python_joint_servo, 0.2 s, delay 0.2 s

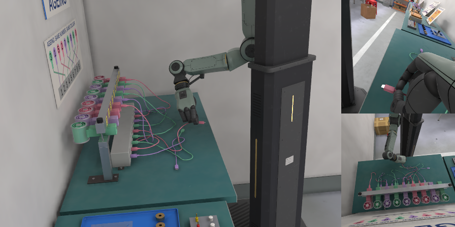R joints -44 -9 90 36 -99 -92, 152 224 41, -18 -21 -96, -77 64 0, 0, tips 23 47 128, 25 65 130, 8 53 78, -13 51 69. Torso joints 841. Base. Camera -1086 1090 713, 80 -47 -38, -53 -84 -7
arm.servo_j([-0.760, -0.160, 1.569, 0.620, -1.736, -1.598])
arm.gripper.move(0.000)
arm.move_thumb(0.023, 0.047, 0.128)
arm.move_index(0.025, 0.065, 0.130)
arm.move_middle(0.008, 0.053, 0.078)
arm.move_ring(-0.013, 0.051, 0.069)
torso.move(0.841)
base.move(0.000, 0.000, 0.000)

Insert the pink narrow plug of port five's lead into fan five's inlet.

arm.servo_j([-0.784, -0.225, 1.759, 0.720, -1.579, -1.138])
arm.move_thumb(0.023, 0.052, 0.125)
arm.move_index(0.026, 0.060, 0.127)
arm.move_middle(0.008, 0.054, 0.076)
arm.move_ring(-0.013, 0.051, 0.068)
